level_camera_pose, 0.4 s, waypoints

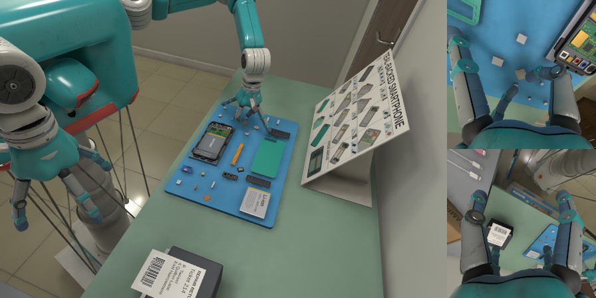R -230 368 256, 0 100 0, 59 0 81, 126, tips 0 -73 123, 72 0 123, 0 72 123, -72 0 123. L 108 560 714, -2 100 2, -64 0 -77, 21, tips 0 17 111, 95 0 110, 0 -17 111, -97 0 108. Camera 592, 4 70 71, 100 -6 0
R442592314500600500559500581126t500500500i500500500m500500500r500500500 L527640429498600502436500423021t500500500i500500500m500500500r500500500

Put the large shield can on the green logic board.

L527643428500600500409500459021i501500499
